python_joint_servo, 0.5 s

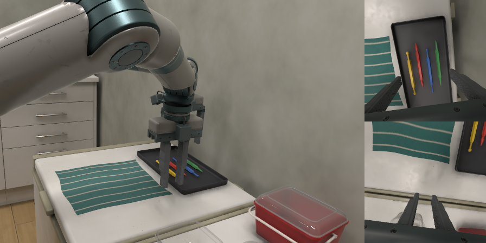R joints 120 6 -126 80 -52 67 -44, 653 -4 111, 0 0 -100, 98 19 0, 34. L joints 106 24 -115 52 113 -85 -55, 788 283 102, 0 0 -100, 98 20 0, 128. Torso joints 568. Base. Camera 385 -694 483, 36 89 -28, 93 -36 8
right.servo_j([2.099, 0.102, -2.207, 1.401, -0.903, 1.177, -0.770])
right.gripper.move(0.034)
left.servo_j([1.851, 0.420, -2.013, 0.901, 1.971, -1.481, -0.961])
left.gripper.move(0.128)
torso.move(0.568)
base.move(0.000, 0.000, 0.000)

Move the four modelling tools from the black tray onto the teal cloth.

right.servo_j([2.099, 0.100, -2.208, 1.398, -0.901, 1.178, -0.764])
left.servo_j([1.805, 0.429, -2.012, 0.928, 1.948, -1.431, -0.951])
